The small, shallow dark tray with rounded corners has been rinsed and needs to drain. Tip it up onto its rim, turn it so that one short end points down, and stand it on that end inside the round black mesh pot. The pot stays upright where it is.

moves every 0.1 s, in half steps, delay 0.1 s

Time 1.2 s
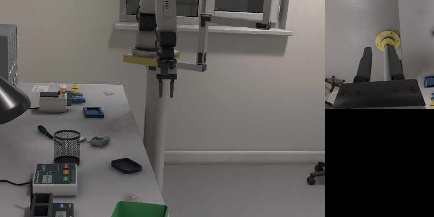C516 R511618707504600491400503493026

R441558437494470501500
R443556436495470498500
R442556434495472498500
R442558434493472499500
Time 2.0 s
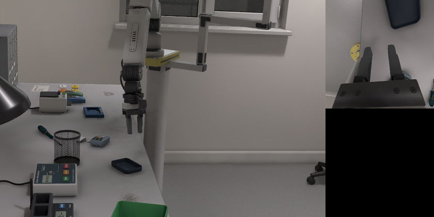C516 R487644680510598485412502452026

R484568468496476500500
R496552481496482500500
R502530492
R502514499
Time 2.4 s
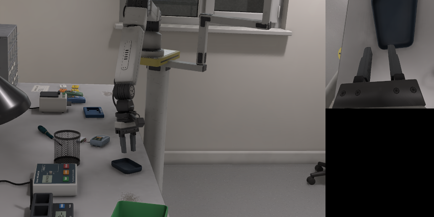C516 R484657674513598484421500439026

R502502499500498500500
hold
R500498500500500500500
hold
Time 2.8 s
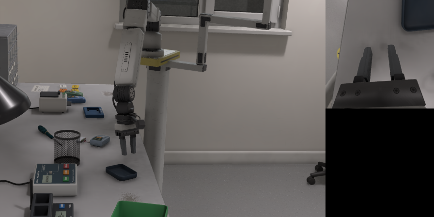C516 R484658674513598484422500438026

R498498488496500498500
R492494470493500495500
R488494454488502491500
R487498441484502488500
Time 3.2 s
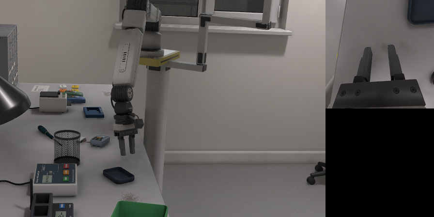C516 R483657669515597480422500438026

R492512445488502491500
R500526463493500495500
R505532481
R506530490
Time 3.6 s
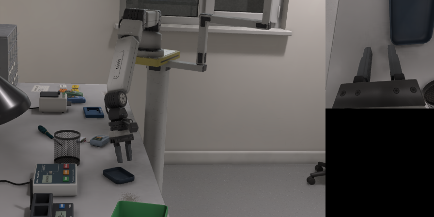C516 R482660660521594473421500439026

R504522495
hold
hold
R502512503
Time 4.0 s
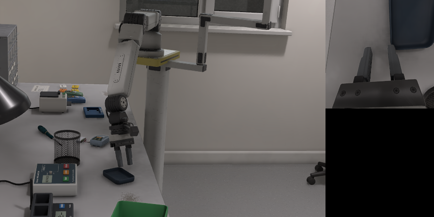C516 R482662658520594472421499439026

R499496507
R494480510501500497500
R490478494496502493500
R489486476490504490500
R491498473489504488500
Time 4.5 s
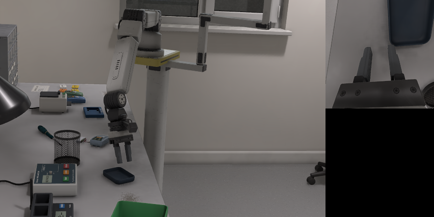C516 R481659659522593471421500439026

R495504475490502490500
R499506487
hold
hold
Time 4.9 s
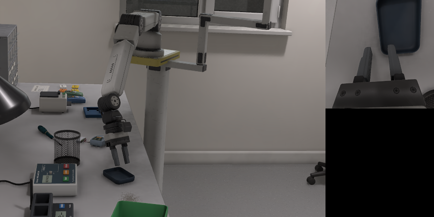C516 R480660654528589464420501440026

hold
R502508492498502501500
R505516488
R507522489
R507518492
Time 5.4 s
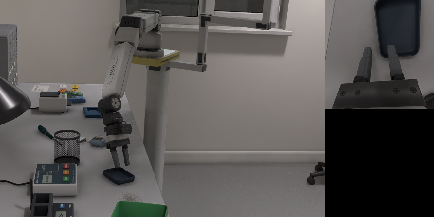C516 R481661653527589464419500441026

R504510495
R501504497
hold
hold
